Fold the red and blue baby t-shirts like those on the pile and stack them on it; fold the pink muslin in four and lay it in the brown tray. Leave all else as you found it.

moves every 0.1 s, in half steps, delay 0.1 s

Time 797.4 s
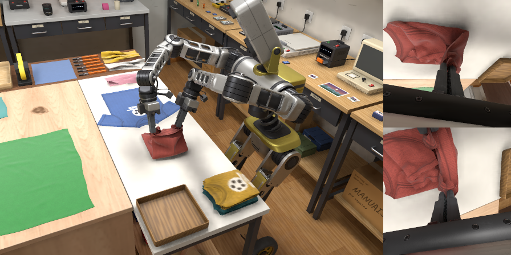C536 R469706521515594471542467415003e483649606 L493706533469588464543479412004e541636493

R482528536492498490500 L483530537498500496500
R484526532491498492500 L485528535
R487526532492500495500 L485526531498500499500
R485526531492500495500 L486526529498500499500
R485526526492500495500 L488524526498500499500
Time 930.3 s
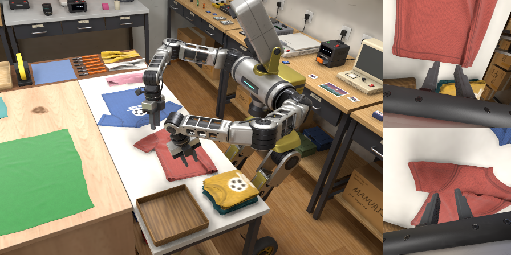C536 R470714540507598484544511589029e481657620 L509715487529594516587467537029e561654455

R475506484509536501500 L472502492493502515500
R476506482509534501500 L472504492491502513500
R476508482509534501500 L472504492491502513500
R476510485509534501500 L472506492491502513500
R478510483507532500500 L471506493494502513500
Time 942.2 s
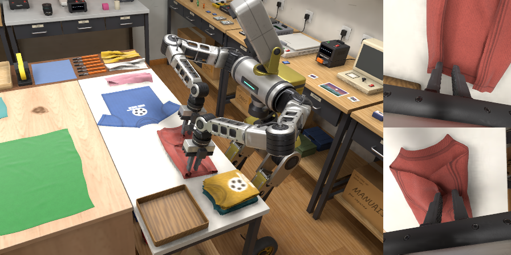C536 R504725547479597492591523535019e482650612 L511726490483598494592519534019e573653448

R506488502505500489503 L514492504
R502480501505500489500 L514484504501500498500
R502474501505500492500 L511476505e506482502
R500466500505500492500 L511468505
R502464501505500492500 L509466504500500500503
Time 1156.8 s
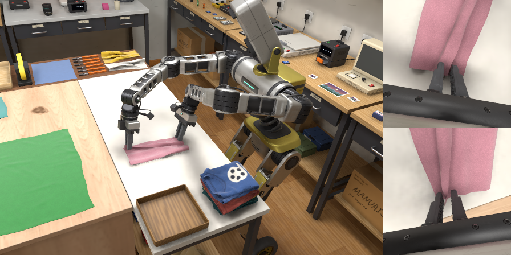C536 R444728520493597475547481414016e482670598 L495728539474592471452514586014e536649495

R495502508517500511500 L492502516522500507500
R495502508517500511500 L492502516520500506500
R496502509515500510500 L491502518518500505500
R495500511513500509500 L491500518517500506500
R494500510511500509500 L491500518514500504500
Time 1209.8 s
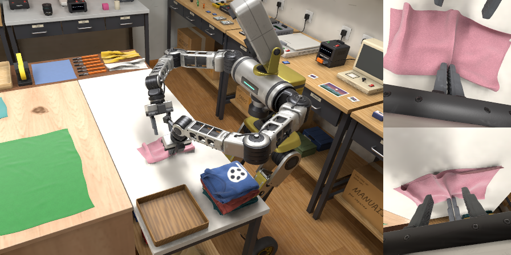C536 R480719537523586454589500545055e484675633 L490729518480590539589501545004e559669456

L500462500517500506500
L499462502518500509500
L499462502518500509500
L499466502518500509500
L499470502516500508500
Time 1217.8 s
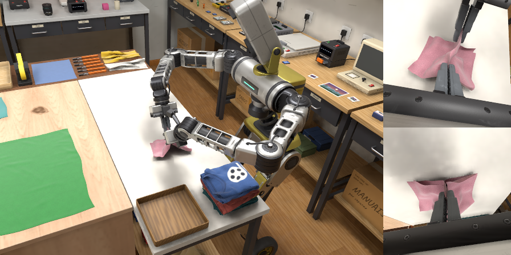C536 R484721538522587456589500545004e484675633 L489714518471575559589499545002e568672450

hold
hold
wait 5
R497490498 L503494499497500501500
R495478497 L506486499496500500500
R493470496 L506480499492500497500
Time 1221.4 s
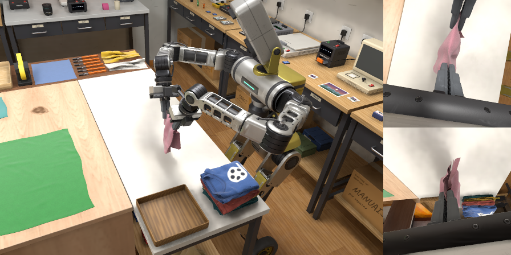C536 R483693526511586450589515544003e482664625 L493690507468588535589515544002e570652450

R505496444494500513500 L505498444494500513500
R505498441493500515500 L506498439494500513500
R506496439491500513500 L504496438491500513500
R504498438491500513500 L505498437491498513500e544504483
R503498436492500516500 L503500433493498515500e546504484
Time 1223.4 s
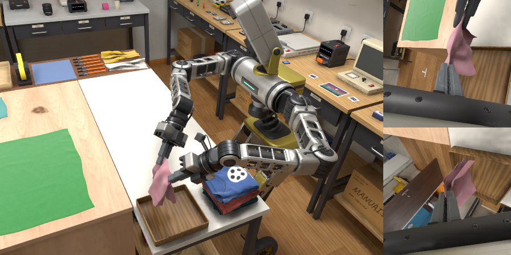C536 R482692454468562428564570532003e497661566 L492689434423563513563571532002e604666439

R490510453491498513500 L493510452494500513500e503506499
R489512457492498512500 L492512457492500512500
R490512463494500510500 L492512461494500510500
R493512470494500510500 L493512467496498509500
R495508482 L496506481
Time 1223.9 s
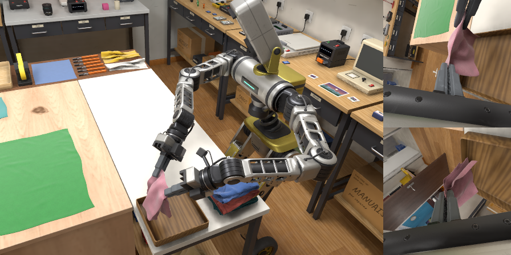C536 R480695444463554425556578528003e504664558 L490692424418556510556578528002e604667439

L499502494498500503500
hold
hold
R500500500
hold
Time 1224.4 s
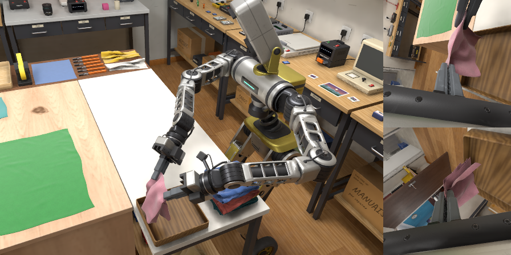C536 R479696442462553424555579527003e506665556 L489693423416554509554579527002e604669439

hold
hold
hold
hold
hold
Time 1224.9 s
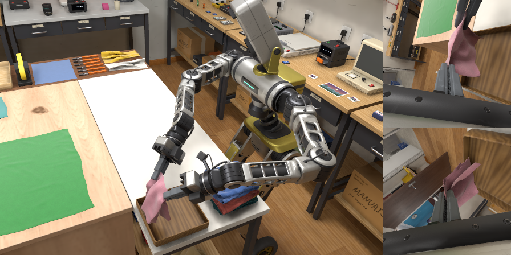C536 R479695442462553424555579527003e506665556 L490693423416554509554579527002e604668439

R487506494496498507500 L488504492497500505500
R477512488491496511500 L475510487494500510500
R472516484490496512500 L470516483492500512500
R474512485490496512500 L474512485494500513500
R484508492 L485506490496500509500
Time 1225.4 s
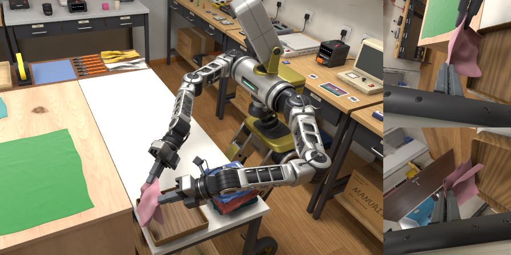C536 R474698439460544420547585523003e508669555 L484695420412548507548585524002e600672440

hold
L500500500
hold
hold
hold
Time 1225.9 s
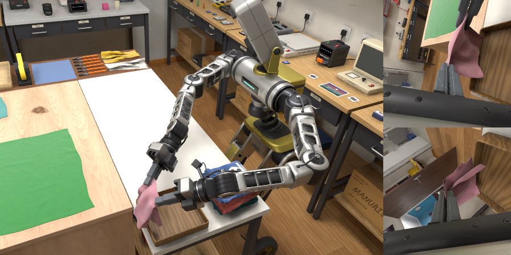C536 R474699439460543419547586523003e509670554 L483696419412546507546586523002e600672440

hold
hold
hold
hold
hold
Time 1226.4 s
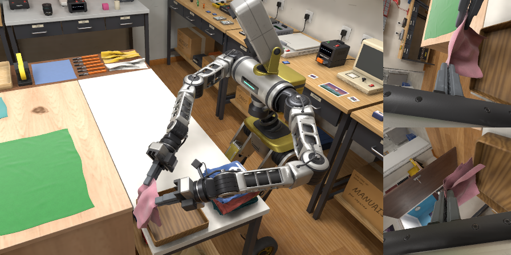C536 R473699439460543419547586523003e509670554 L483696419412546507546585523002e600672440

hold
hold
hold
hold
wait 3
R500508500 L500510500
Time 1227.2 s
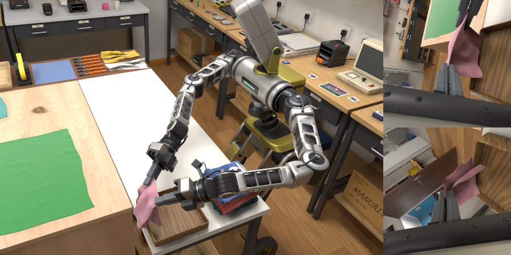C536 R473699439460543419547586523003e509670554 L483695419412546507546585523002e600672440

R500518500 L500518500
R500524500 L502522501
R502522501 L504524500
R505520503 L506524502
R507520504 L509520504499500497500
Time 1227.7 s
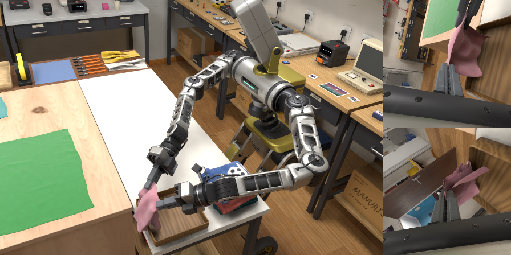C536 R474703439460543419547586523003e509672554 L484701420412546507546586523002e600674440

R510516506501500498500 L515516507500498496500
R518510509502500497500 L521510511502498497500
R524506511503500495500 L526506512503500495500
R525504513504500493500 L526504512503502495500
R526502512504500493500 L525502513503500492500
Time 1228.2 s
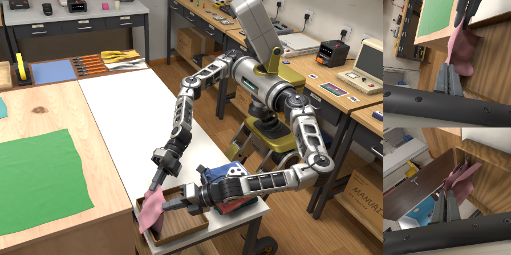C536 R478707441461546420549584524003e507673556 L489704422413549507549583525002e605674440

R523502512504500493500 L525504513503500492500
R523502512504498493500 L525504513504500493500
R521504511504500493500 L524506511504500493500
R520506510503500492500 L521508511503500495500
R519508507502500494500 L520508510503500495500
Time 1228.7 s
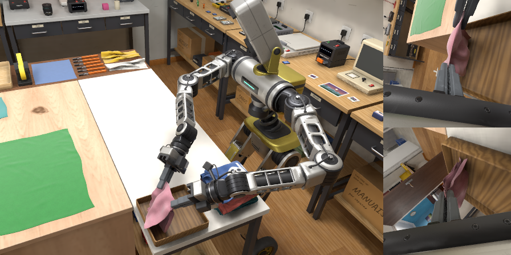C536 R485708445465552422555579527003e503672560 L496705426417555509555579528002e611672440

R516510508503500495500 L518510509502500494500
R515508507 L516508508502500494500
R508504505501500498500
R503502502 L502502501
hold
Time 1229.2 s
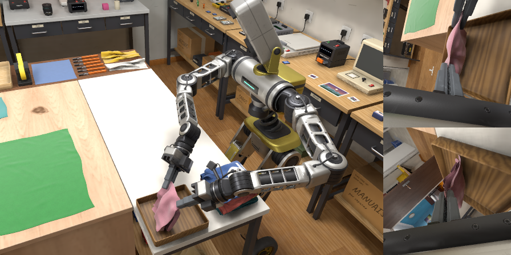C536 R488710446466554423557577529003e502673561 L499707427419558509558576529002e614671440

L500500500
hold
R500504500 L502502501
R503512499499500497500 L503512502
R506518502500500496500 L507522504503502499500
R508520503 L508526505504502498500
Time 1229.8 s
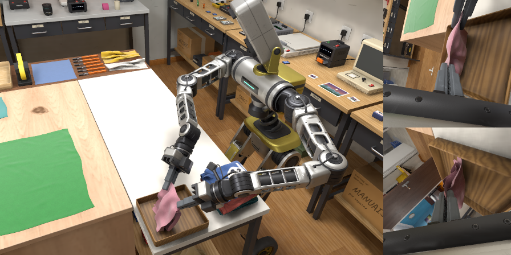C536 R488711446467554423558576529003e502674560 L500709428419558510558576529002e614671440

R507524504502500497500 L509524504502500497500
R508524505503500492500 L511526505503500495500
R509522504504500491500 L513526506503500492500
R509520504504500493500 L511524505503500492500
R509516504503500495500 L508518505504500493500
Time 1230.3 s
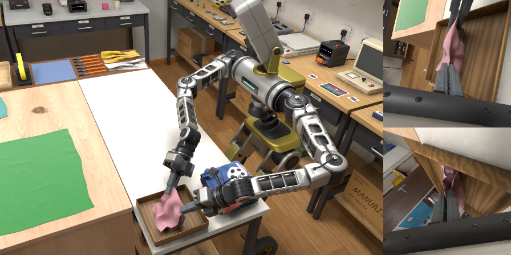C536 R491718448470558424563572531003e503677561 L503716429422562512562572531002e615673440

hold
hold
hold
R506506506503500495500 L504508500500500496500
R514512511506498490500 L511516502504500491500
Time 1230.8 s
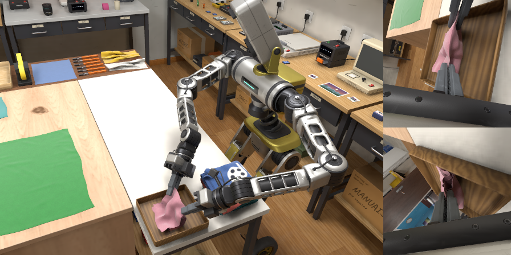C536 R492719448471559425564571531003e503677561 L504717430423563513563570532002e615673440

R520516513509500487500 L514522504506500487500
R521518511510502485500 L514524504506500483500e489494498
R520520510510502485500 L511524502506500483500e485494497
R515516510509500487500 L508522503506500487500
R509510508 L506516502503500492500
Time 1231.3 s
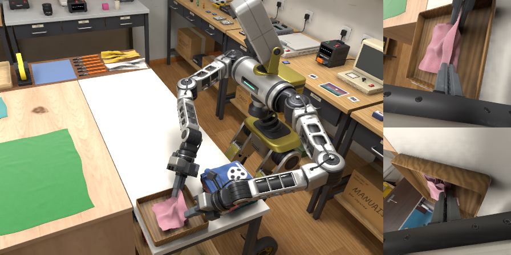C536 R497724451480569431573558537003e503678561 L507724431433572518573559535002e612672440

hold
R499500502
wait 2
R497498501504502493500 L500500496504498493500
R497496501507502485500 L502498497507498485500
R499496502509500482500 L502498497509498479500
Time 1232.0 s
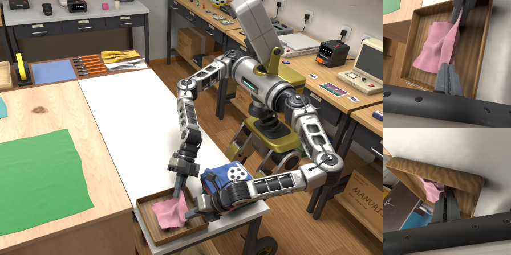C536 R498724451483572433575554538003e504678560 L507725431436575520575554537002e610672440

R499496502511500479500 L504498498510498478500
R500496500511502476500 L504498498511498476500
R502496501511502476500 L506496499512500474500
R502496504512500477500 L508498503512500474500
R504494505512500477500 L509496504511500476500
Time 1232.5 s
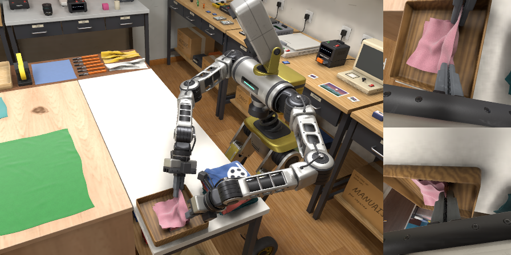C536 R498724451496579439584535541003e507677557 L508724431451583527584535542002e603671439

R508494505511500479500 L509496504510500480500
R508496505508500484500e515476484 L509496504508500484500
R503496502504500491500e507474493 L506500502505498489500
L503500499
L501500498
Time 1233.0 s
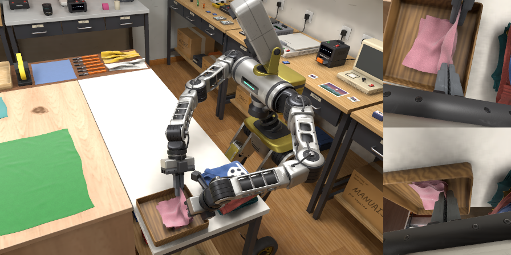C536 R500723452510584446588517543003e512673552 L510723432465588534588517545002e596670440

hold
hold
R496502500497500505500 L497502498496502507500
R492504497494500513500 L495504497492502512500
R489504498492500516500 L493504496490500515500
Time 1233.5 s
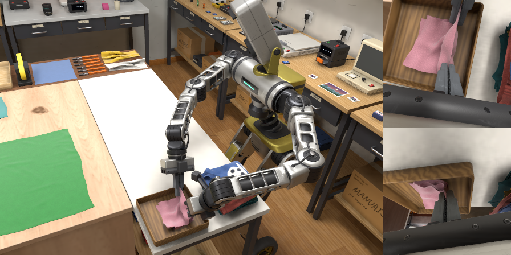C536 R499723452507583444588522543003e511673553 L510723432462587532587522544002e598671440

R489504498491500518500 L492504495491500518500
R489504495490500520500 L492504495490500520500
R487504494489500521500 L490504494489500521500
R487502494490500522500 L488504492488500523500
R485502493490500522500 L488502492488500523500
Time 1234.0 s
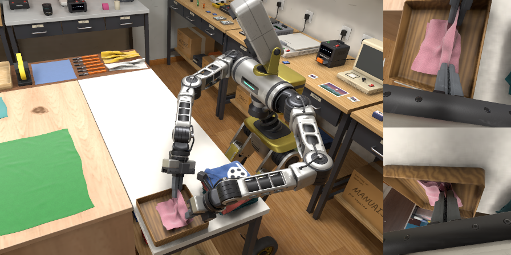C536 R496724451492577437582541540003e506672556 L507724431447581524582541540002e605672440

R485502493491500521500 L488502492489500521500
R484502495491500521500 L488502492490500520500e514500500
R486500496493502519500 L490502494492500516500
R489500495493502515500 L492498495491500513500
L497500498495500508500
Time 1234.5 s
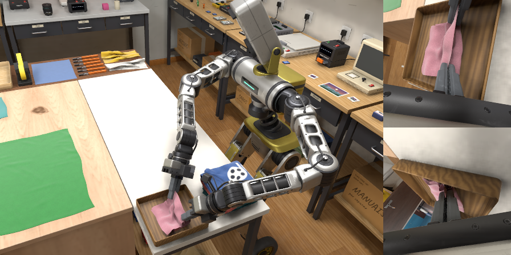C536 R493724449479571432574557537003e506671557 L504725430435574518574556536002e608673440

L498500499
hold
hold
R498494499498500503500 L498492499499500502500
R497486498496498507500 L497486498497500505500
R495482497496498507500 L497480498496500507500
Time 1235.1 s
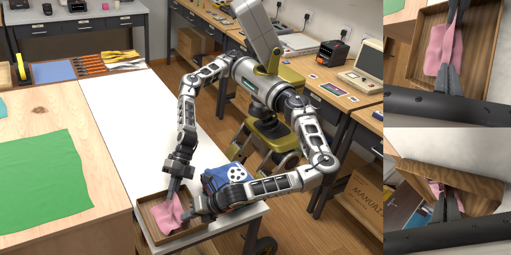C536 R492724449477568431572560535003e505670557 L504724429432572517572560535002e610673440

R494482498496498507500 L494478498497500508500
R493482496495498508500 L492478497496500509500
R492482495494500510500 L491478496496500509500
R492480495494500510500 L490476494496500509500
R489480495494498510500 L488474492495500511500
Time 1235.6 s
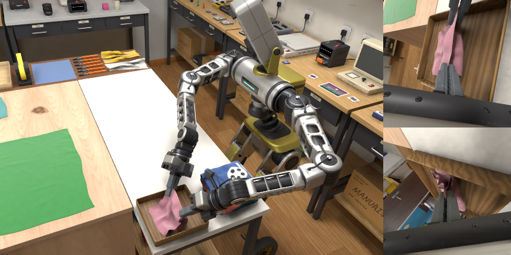C536 R490719448473564428567566534003e505668558 L502719429427567515568566533002e611673440

R485480493492498512500 L484476492492500512500
R484482492492498512500 L481478493492500512500
R482484491492498512500 L480482490494498513500
R480488490494500510500 L482486491495498511500
R480492490495500508500 L480490490496500509500
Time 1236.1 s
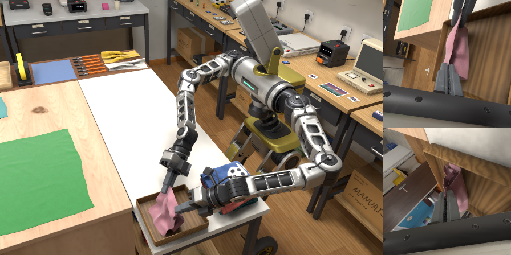C536 R486714446468555423558576530003e504667558 L497712426420559510559575529002e610673440

R480496490495500508500 L479494489496500509500
R480496490496500507500 L479498489496500507500
R480498490497500505500 L480498490497500505500
R480498490498500506500 L482498491497500505500
R482498491498500506500 L484500492497500505500
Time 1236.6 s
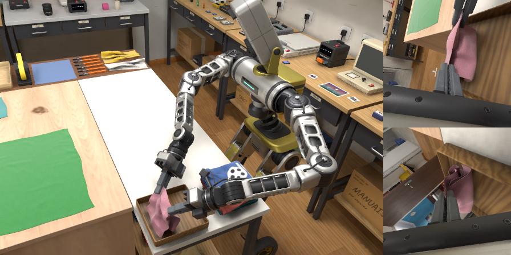C536 R480713443464550421554580527003e507669556 L492711423416554509554580527002e606675440

hold
R496500500
L500498500
hold
hold
hold
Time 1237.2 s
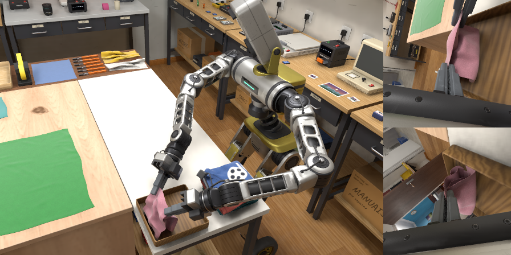C536 R479713442463549421552581526003e507669555 L490711422415552508553581526002e605675440

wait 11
R500494500 L500492500
R501486498 L498484499
R500480500 L498478499499500502500
R500478500497500501500 L497476501
R500476500 L497474501
R500474500 L498470499501500503500
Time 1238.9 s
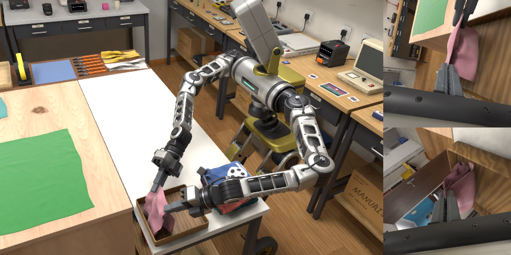C536 R479708442463548420552582526003e506667556 L490706422415552508552581526002e605673440

R498470499499500502500 L497468498500500504500
R497466498500500504500 L493464496498500503500
R495468497500500504500 L489466495498500503500
R493472496498500503500 L487472494498500503500
R492482495497500505500 L485482493498500503500
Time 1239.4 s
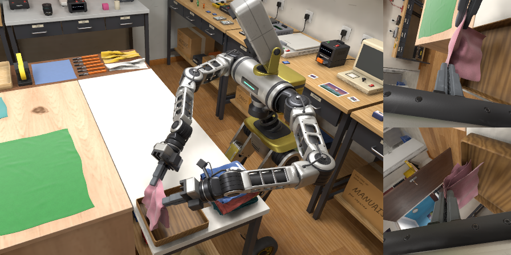C536 R478700442462547420550583525003e506663556 L488697422413550508550583525002e604672439

R489492495 L482492491498500503500e487494501
R487498494498500503500 L480498490498500503500
R487500494498500503500 L479500489497498505500
R487500494498500503500 L480502487
R489500495 L481500488
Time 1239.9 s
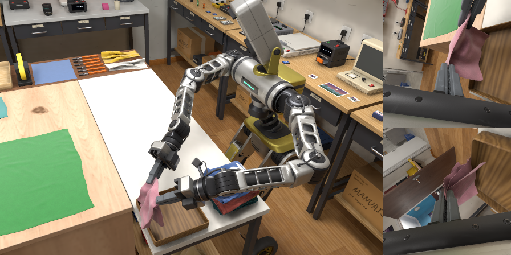C536 R475698440461544419547585523003e508664555 L483695419412547507547585523002e598672440

R492500497499500502500 L489500491499500502500
hold
hold
hold
hold
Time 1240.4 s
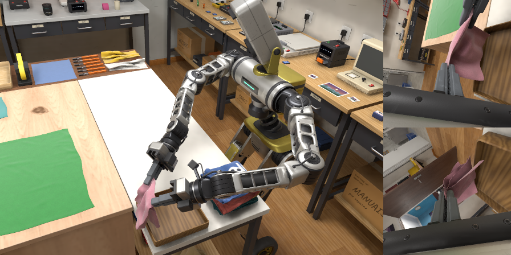C536 R474698439460543419546586523003e509665554 L481695418412546507546586523002e597672440

hold
hold
hold
hold
hold
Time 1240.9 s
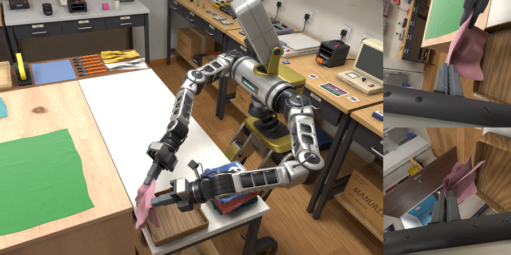C536 R474698439460543419546586523003e509665554 L481695418412546507546586523002e597672440

hold
hold
hold
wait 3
R499510502 L500510496
R501522503 L503520495
